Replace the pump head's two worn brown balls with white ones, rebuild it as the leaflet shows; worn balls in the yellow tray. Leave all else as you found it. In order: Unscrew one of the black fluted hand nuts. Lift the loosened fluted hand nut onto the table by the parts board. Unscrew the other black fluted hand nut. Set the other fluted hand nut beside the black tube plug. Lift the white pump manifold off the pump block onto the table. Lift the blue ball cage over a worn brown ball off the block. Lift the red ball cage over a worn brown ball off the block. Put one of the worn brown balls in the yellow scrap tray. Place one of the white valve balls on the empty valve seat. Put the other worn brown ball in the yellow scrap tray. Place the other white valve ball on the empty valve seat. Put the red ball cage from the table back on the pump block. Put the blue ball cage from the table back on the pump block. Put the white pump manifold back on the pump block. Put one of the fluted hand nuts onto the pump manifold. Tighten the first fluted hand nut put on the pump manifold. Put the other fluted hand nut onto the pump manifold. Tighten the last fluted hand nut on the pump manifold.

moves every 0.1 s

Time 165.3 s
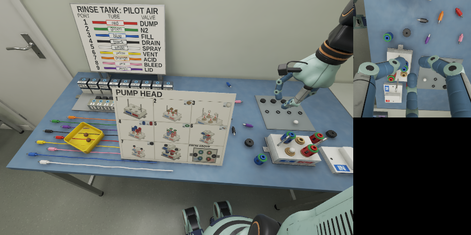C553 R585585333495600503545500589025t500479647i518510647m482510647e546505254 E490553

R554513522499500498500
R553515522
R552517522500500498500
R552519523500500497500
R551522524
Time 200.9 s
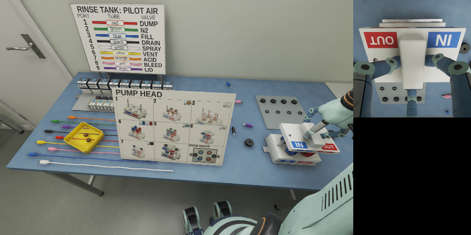C553 R618614321500600500417500556048t500475646i524513646m462522646e561509269 E490553

R499498500
R499499499
R500499498
hold
R500498500
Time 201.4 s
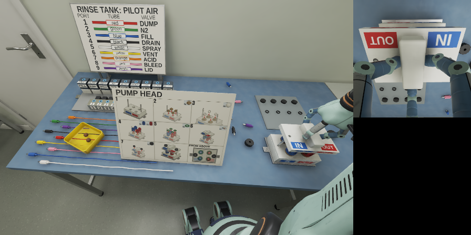C553 R618614321500600500417500556048t500475646i524513646m462522646e561509269 E490553

R500499500
R500501500
R500503500
R500503500
R500503500
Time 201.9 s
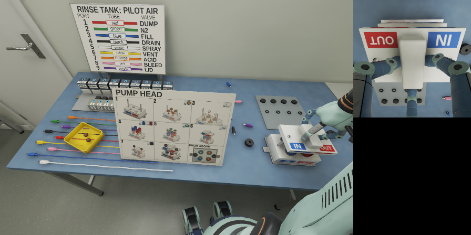C553 R618616321500600500417500556048t500475646i524513646m462522646e561510270 E490553

R499503500
R499503500
R500503500
R500501500
R500501500
hold
R500498500t501530484m537477483
hold
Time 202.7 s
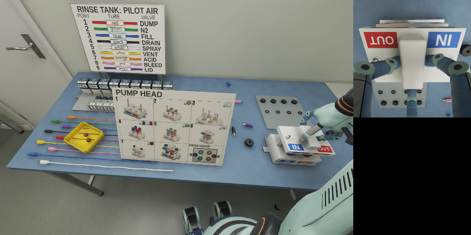C553 R618619321500600500417500556048t500475646i524513646m462522646e562510271 E490553

R500498500
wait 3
R500500500t501526487i469479479m532480487
Rt500511496i486490494m514491497
Rt500499500i501500500m499500500
Rt500497500i502501500m498501500
Rt500496500i504502500m496502500
Rt500481500i515509500m488507500
Rt500478500i519512500m486508500
Rt500484500i514508500m492505500
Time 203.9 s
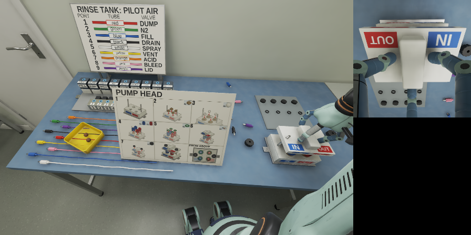C553 R618618321500600500417500556077t500458647i536521647m451528647e562510271 E490553

Ri506504500m501500500
Rm507496500
Ri499500500m509495500
Rm507496500
hold
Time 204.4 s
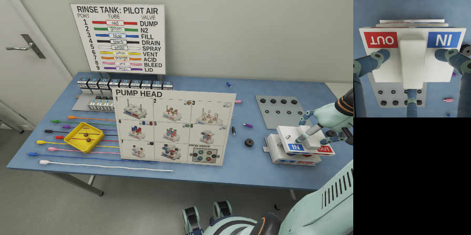C553 R618619321500600500417500556082t500452646i542525647m456525646e562510271 E490553

R500492500
R500481499
R500477499
R500479500
R500486500
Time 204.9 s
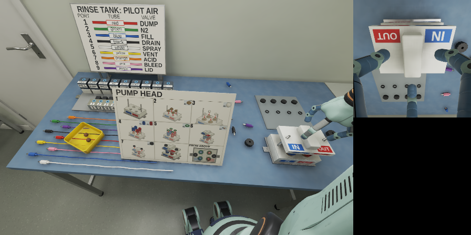C553 R618610321500600500417500556081t500452646i542524647m458524647e559509268 E490553

hold
hold
hold
R507494503500498500500t500509500i492495500m508495500
R517490506500496500500t500512500i490494500m511494500
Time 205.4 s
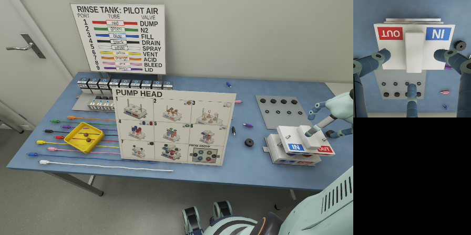C553 R620607322500600500416500554074t500456647i539523647m461522647e560509268 E490553

R532497510500493500500t500512500i490494500
R543508514500491500500t500511500i490494500m510494500
R548517516500490500500t500508498i490494497m510494497
R549521516500489499500t500504500i497498500m504498500
R549523515501489499500t500508498i490494497m510494497
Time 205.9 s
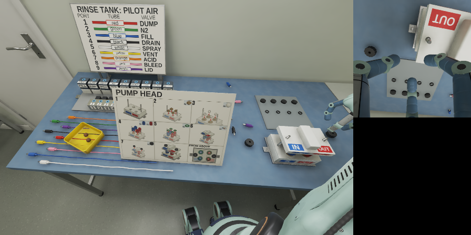C553 R643613329499600499408500538045t500469646i527515646m474515645e577517279 E490553

R547524515501490499500t500517494i479488491m520488491
R547527515501490499500t500504499i494496498m506497498
R545528515500490499500t500493502i507504503m493504503
R543528514500491499500
R540527513501492499500
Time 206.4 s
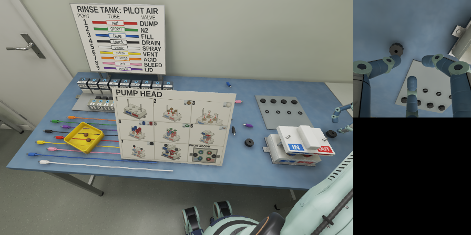C553 R668628337499600499402499521042t500470646i525514646m475514646e598536289 E490553

R529522510501494499500t500498501
R518516507501496499500
R509510504
R504506501501499499500
R501503500
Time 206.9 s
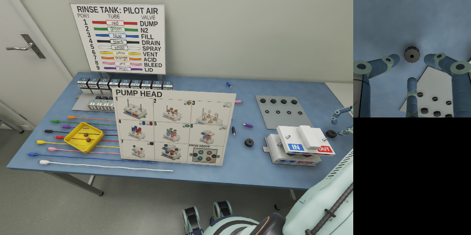C553 R675635340500600500401500516046t500469647i527515647m473515647e606546292 E490553

hold
hold
R501509500
R501517500
R500521500499500500500
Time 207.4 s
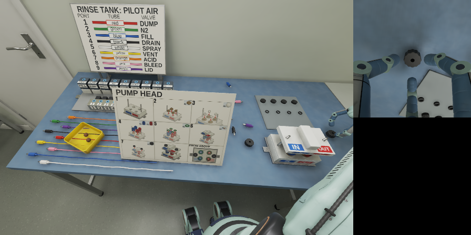C553 R675640340500600500401500516046t500469647i527515647m473515647e607547293 E490553

R500520500
R500517500
R500511500
hold
R500501500
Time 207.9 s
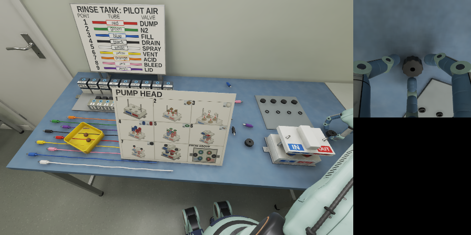C553 R675646340500600499401500516046t500469647i527515647m473515647e608550294 E490553

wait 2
Rt500505500i496498500m504498500
hold
Rt500505500i496497500m504498500
Rt500505500i496497500m504498500
Rt500505500i496497500m504498500
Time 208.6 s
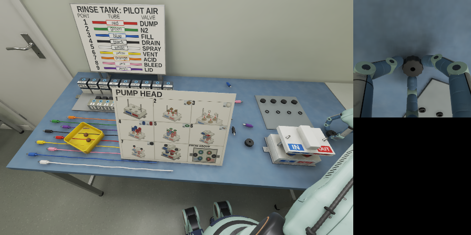C553 R675646340500600500401500516034t500476647i522512647m478513647e608550294 E490553

Rt500505500i495498500m504498500
Rt500505500i499500500m501500500
Rt500503499i495497498m505497498
Rt500507497i490494495m510494495
Rt500510494i485491492m515491492
R500496500t500510495m514492493
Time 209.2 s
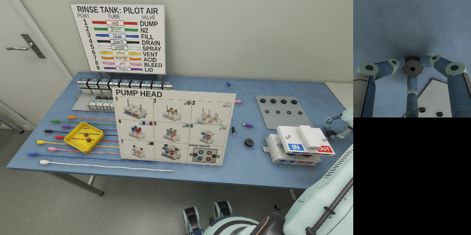C553 R675646340500600500401500516029t500479646i520511646m480512646e608550294 E490553

R499488500i486492494
R494477497500498500500
R485467492500495500500
R475462488500492500500i486493494
R469461485500490500500
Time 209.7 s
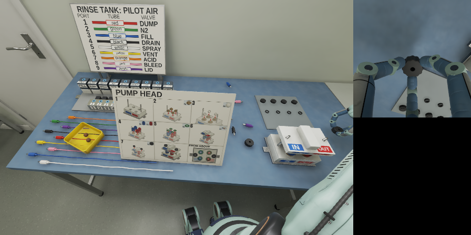C553 R669632337501600500400501509029t500479646i520511646m480512646e601539290 E490553

R466464483500489501500
R463465481500489501500
R461466480499488501500
R460469480499487501500
R459475480499487501500
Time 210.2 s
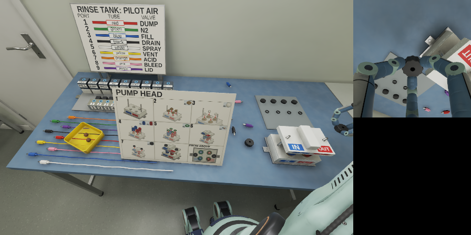C553 R649614326501600500401501487029t500479646i520511646m480512646e582520280 E490553

R458481479499487501500
R465492482499489501500
R479505489500493500500
R491511495
R497509499499499501500
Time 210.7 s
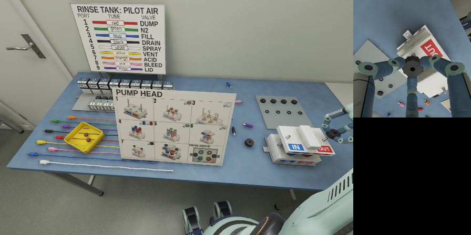C553 R635611319501600500404501471029t500479646i520511646m480512646e569512272 E490553

R499505500
hold
hold
hold
R500501500
R500503500
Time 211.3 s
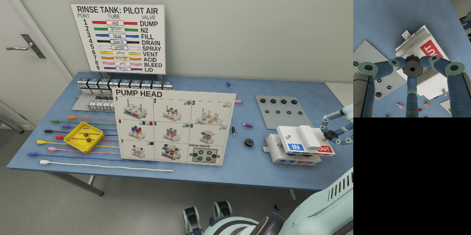C553 R634613319500600500404500471029t500479646i520511646m480512646e570512273 E490553

R500505499501500500500
R500505500
R500500500500500500500
hold
hold
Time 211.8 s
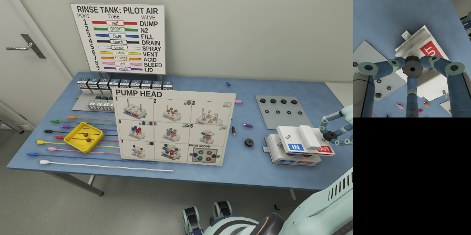C553 R634614318500600500404500471029t500479646i520511646m480512646e570513273 E490553

hold
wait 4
R501500500
hold
hold
R500501500
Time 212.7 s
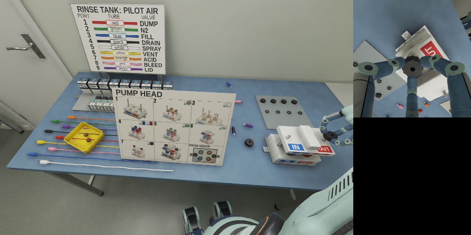C553 R635614318500600500404500471029t500479646i520511646m480512646e570513273 E490553

R500502500
R500503500
R500504500
R500505500
R500505500
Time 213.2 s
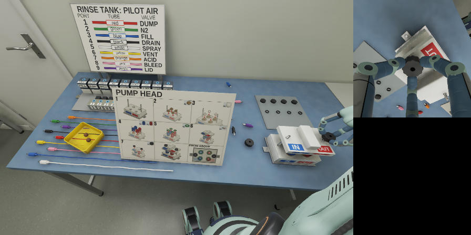C553 R635616318500600500404500471029t500479646i520511646m480512646e571513273 E490553

R500505500
R500504500
R500503500
R500500500i486492493m513493495
hold
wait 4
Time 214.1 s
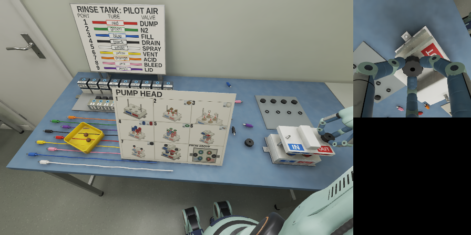C553 R635617318500600500404500471029t500479646i520511646m480512646e571513274 E490553

R500500500500512500500
R499500500500526500500
R499500500500539500500
R499501500500549500500
R499501500500553501500
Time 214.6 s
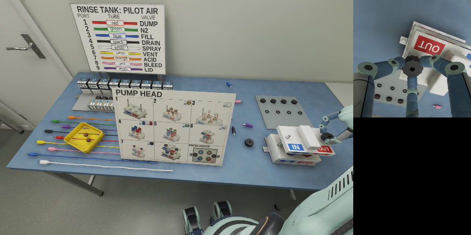C553 R635617318500600500406500534029t500478646i520510646m480512646e571513274 E490553

R499500500500555501500
R499500500500555500500
R499501500500554500500
R499501500500554501500
R499500500500553501500
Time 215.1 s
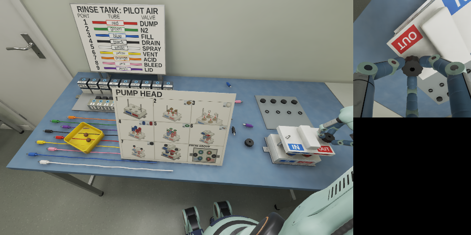C553 R634617318500600500480500598029t500478646i520510646m480512646e571513274 E490553

R499500501500555500500
R499501501500555500500i486494494m513493494
R499501501500554501500
R499500501500553501500
R499500501500554500500
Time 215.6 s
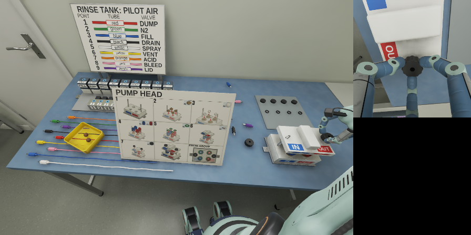C553 R634617319500600500572500569029t500478646i520511646m480512646e570513274 E490553

R499501501500554500500
R500501501501555501500
R500500501501555501500
R500500501500554500500
R500501501500554500500
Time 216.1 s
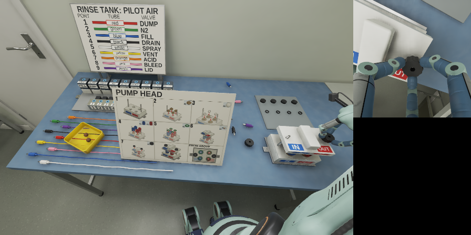C553 R634617319500600500597500475029t500479646i520511646m480512646e571513274 E490553

R500501501500555500500
R500500500500555501500
R500501500500555501500
R500501500500554500500
R500500500500553500500
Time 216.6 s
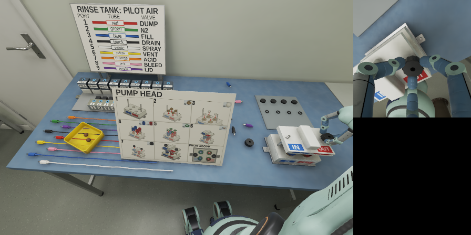C553 R634617319500600500538500407029t500479646i520511646m480512646e571513274 E490553

R500501500500553500500
R500501500500554500500
R500500500500553501500
R500501500500544501500m512491494
R499501500500533500500
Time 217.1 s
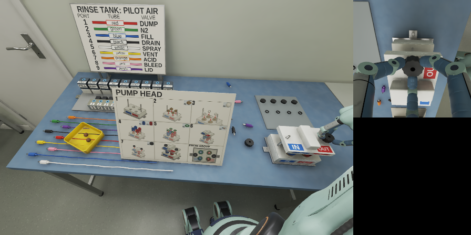C553 R635617319500600500442500418029t500479646i520511646m480512646e571513274 E490553

R499500500500518500500
R499501500500506500500
hold
hold
R500500500500500500500
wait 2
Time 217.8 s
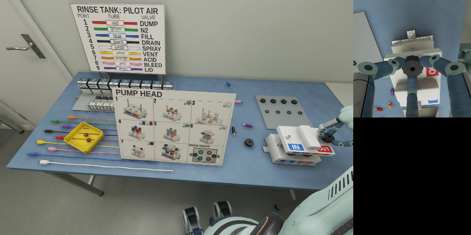C553 R635617319500600500434500425029t500478646i520511646m480512646e571513274 E490553

hold
Rt500508497i487495495m510493496
Rt500504499i494498498m504497498
Rt500499500i501500500m499500500
Rt500497500i503501500m498501500
Rt500496500i504502500m497502500
hold
Rt500498500
Rt500498500i501501500m499501500
R500500500500499500500t500498500i500501500m499501500
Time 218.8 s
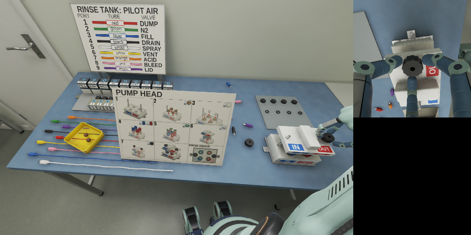C553 R634617319500600500434500425038t500473646i525513646m477514646e571513274 E490553

R500500500500489500500i500501500
R500500500500477500500i500501500
R499501500500464500500
R499501500500453500500
R500500500500447500500
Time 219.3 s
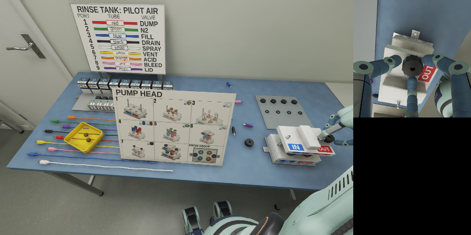C553 R634617319500600500480500402040t500472646i525514647m476514646e571513274 E490553

R500500500500447500500
R500500500500446499500
R500500500501446499500
R500500500500447500500
R500500500500446500500
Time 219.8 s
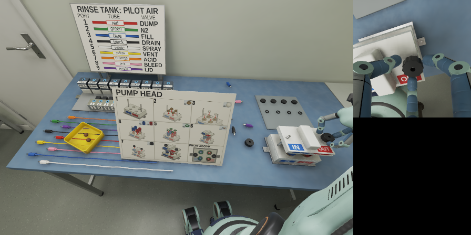C553 R634617319500600500571500430040t500472646i525514647m476514646e571513274 E490553

R500500500500446500500
R500500500500446500500
R500501500500446500500
R500501500500446500500
R500500500500446500500
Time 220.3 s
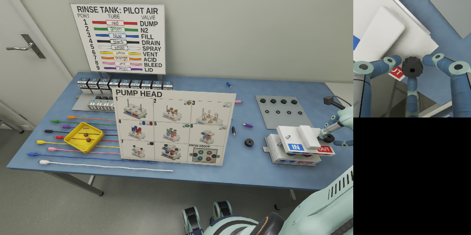C553 R634617319500600500597500524040t500472646i525514647m476514646e571513274 E490553

R500500500500446500500
R500500500500446499500
R500500500500446499500
R500500500500446500500
R500501500500447500500
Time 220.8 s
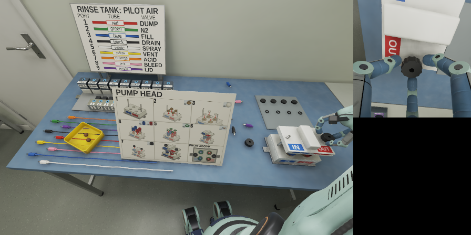C553 R634617319500600500532500595040t500472646i525514647m476514646e571513274 E490553

R500501500500446500500
R500500500500446500500
R500500500500446500500
R500500500500446499500
R500500500500454499500
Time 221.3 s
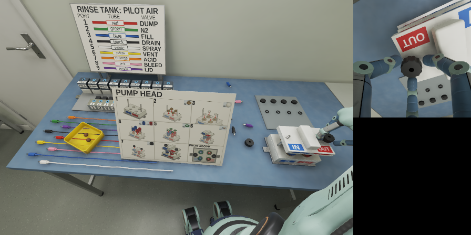C553 R634618319500600500436500577040t500472646i524514646m476514646e571513274 E490553

R499500500500465500500
R500500500500479500500
hold
R500500500500499500500
hold
Rt500503500i497499500m502498500
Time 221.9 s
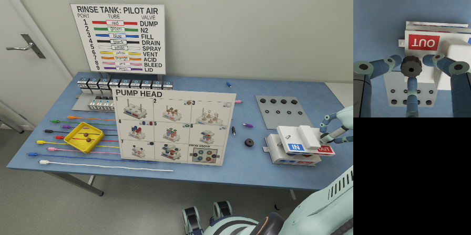C553 R634618319500600500414500551040t500472646i524514646m476514646e571513274 E490553

Rt500505500i496498500m504498500
Ri496498500
Rt500499500i496498500m504498500
Rt500499500i496498500m504498500
Ri496497500m499500500
Rt500505498i496498498m504497498
Rt500510497i491495496m509495496
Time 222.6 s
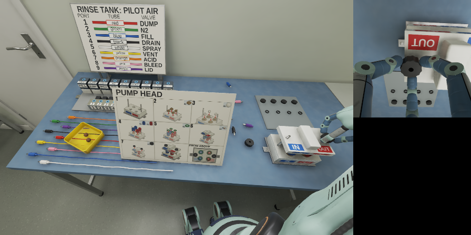C553 R634618319500600500414500551032t500475646i519511647m479512646e571513274 E490553

R500500500500501500500i490495495m510494496
R500500500500510500500m509495496
R500500500500522500500
R500500500500536500500
R500500500500547500500
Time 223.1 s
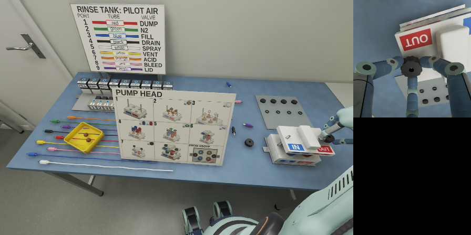C553 R634618319500600500441500581030t500476646i519511646m481512646e571513274 E490553

R500500500500552501500
R500500500500554501500t500509497i489494495m510493495
R499500500500555500500t500510496i488493494m512492494
R499500500500554500500i487493493m513492494
R499500500500553501500
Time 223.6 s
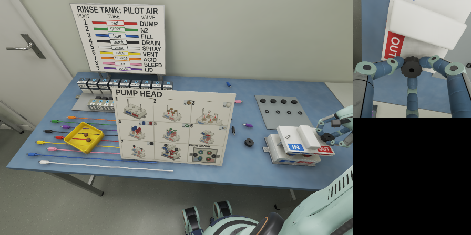C553 R634618319500600500537500593029t500477646i519511646m481512646e571513274 E490553

R499500500500554501500
R499500500500554500500i487493494
R499500500500554500500
R499500500500554501500
R499500500500554501500
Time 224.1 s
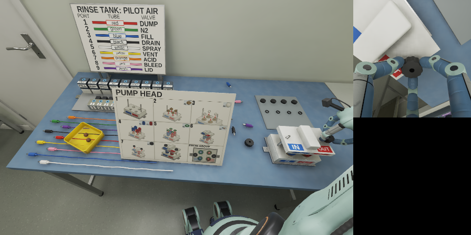C553 R634618319500600500599500517029t500477646i519511646m481513646e571513274 E490553

R499500500500553500500
R499500500500554500500
R499500500500554500500
R499500501500554500500
R499500501501553500500
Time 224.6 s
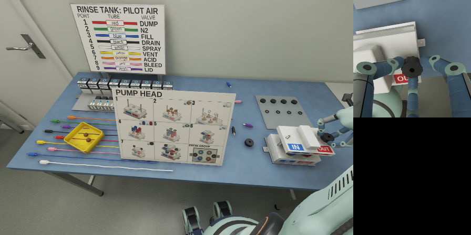C553 R634618319500600500567500426029t500477646i519511646m481513646e571513274 E490553

R499500501501554500500i487494494m512490494
R499500501500554501500
R499500501500554501500
R499500501500554500500
R499500501500554500500i485493493
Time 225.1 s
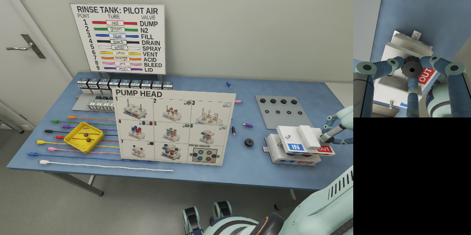C553 R634618319500600500473500404029t500477646i520512646m482513646e571513274 E490553

R499500501500546500500
R499500501500536500500i485494493m511491494
R499500501500521500500
hold
hold
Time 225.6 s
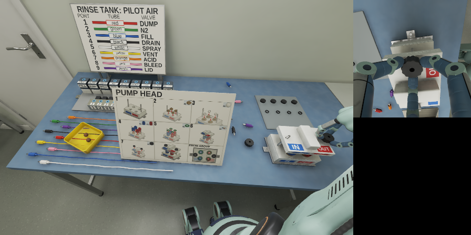C553 R634618319500600500434500425030t500476646i520511646m481513646e571513274 E490553

Rt500508497i488495495m509492495
Rt500503499i495498498m504497498
Rt500499500i501500500m499500500
Rt500497500i502501500m498501500
Rt500497500i502502500m497502500
R500500500
Ri501501500m498501500
hold
R500500500500499500500m498501500
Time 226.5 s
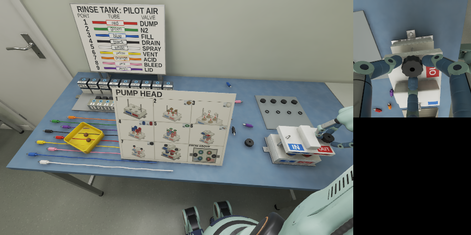C553 R634618319500600500434500425037t500473646i523513647m479514646e571513274 E490553

R500500500500490500500
R500500500500478500500
R500500500500464500500
R500500500500453500500
R500500500500448500500
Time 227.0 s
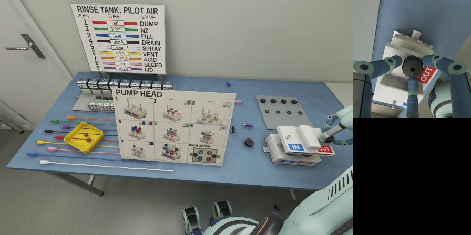C553 R634618319500600500488500401038t500473646i523513647m478515646e571513274 E490553

R500500500500446500500t500499500i501501500m499500501
R500500500501445500500m498500501
R500500500501446500500
R500500500500447499500t500499500
R500500500500447499500
